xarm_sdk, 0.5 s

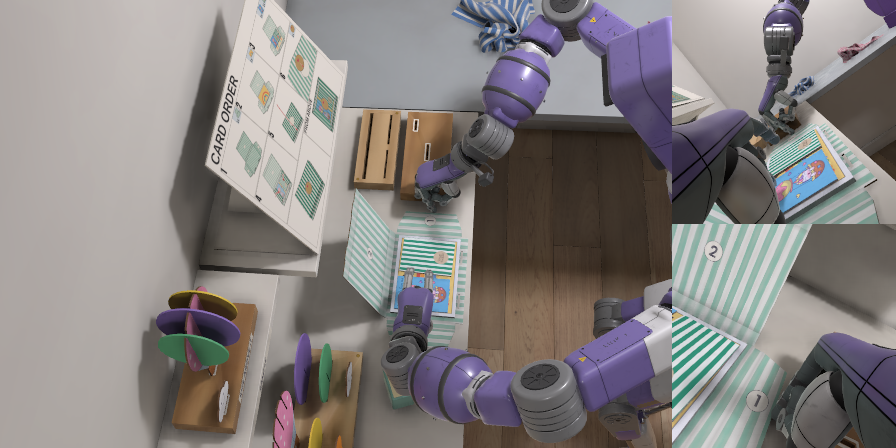R 530 -156 12, 1 17 -99, 100 -2 0, 0, tips 21 44 80, 17 46 124, 6 44 74, -10 40 66. L 535 94 39, -1 -46 -89, 2 89 -46, 82, tips 15 22 117, 21 -114 119, 5 -36 94, -13 -116 116. Base. Camera 475 878 1596, 14 -52 -84, -99 -11 -9
right.set_servo_cartesian([529.8, -156.4, 12.4, 179.8, -9.9, 88.6])
right.set_gripper_position(0)
right.move_thumb(21.0, 44.3, 80.1)
right.move_index(17.4, 46.4, 124.0)
right.move_middle(5.8, 43.8, 74.4)
right.move_ring(-10.1, 40.3, 66.3)
left.set_servo_cartesian([535.3, 93.8, 39.2, -152.8, 0.1, 179.1])
left.set_gripper_position(728)
left.move_thumb(15.4, 21.9, 117.5)
left.move_index(21.1, -114.5, 119.2)
left.move_middle(4.8, -36.2, 93.5)
left.move_ring(-12.6, -116.1, 116.4)
base.move(0.0, 0.0, 0.0)

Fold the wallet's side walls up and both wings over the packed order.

right.set_servo_cartesian([529.5, -149.6, 19.2, 180.0, -10.1, 88.8])
right.move_thumb(21.2, 44.2, 80.7)
right.move_index(16.5, 49.7, 125.0)
right.move_middle(5.8, 43.8, 74.3)
right.move_ring(-10.1, 40.3, 66.2)
left.set_servo_cartesian([534.4, 85.5, 45.2, -151.9, 0.0, 178.9])
left.set_gripper_position(694)
left.move_thumb(15.0, 20.8, 118.3)
left.move_index(21.1, -114.0, 119.1)
left.move_middle(5.4, -29.4, 77.4)
left.move_ring(-12.7, -116.1, 116.2)
